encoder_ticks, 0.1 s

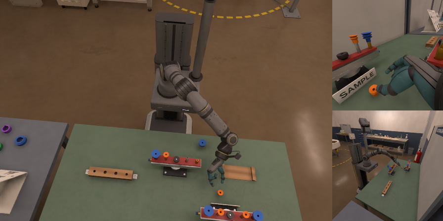R joints -18 57 35 81 75 -68 4, 601 281 68, 72 30 -63, 39 -92 0, 22, tips 13 15 105, 13 64 106, 5 36 62. Torso joints 536. Base. Camera 900 58 1109, -54 -5 -84, -11 99 1
1846,2695,2448,2968,2903,1273,2097,22,13,15,105,13,64,106,5,36,62,536,0,0,2048

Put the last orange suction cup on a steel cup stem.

1854,2720,2441,2981,2842,1320,2122,22,12,16,105,12,64,106,5,36,62,536,0,0,2048
